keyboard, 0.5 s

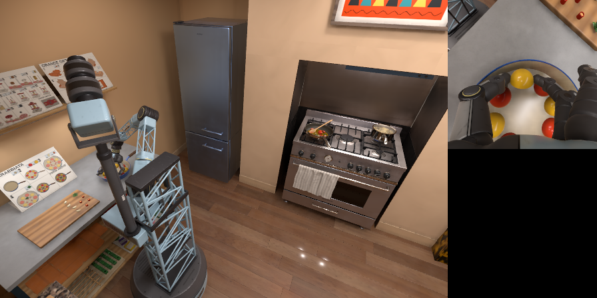R -897 1239 1408, -10 84 -54, -98 -17 -9, 44, tips 0 -36 176, 30 111 167, 0 32 178, -30 111 168. Base. Camera 1288, 0 57 82, 100 0 0

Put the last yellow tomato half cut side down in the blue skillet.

> f12 w2 thumb 0 -3 0 index 0 0 -1 middle 0 6 1 ring 0 -5 5
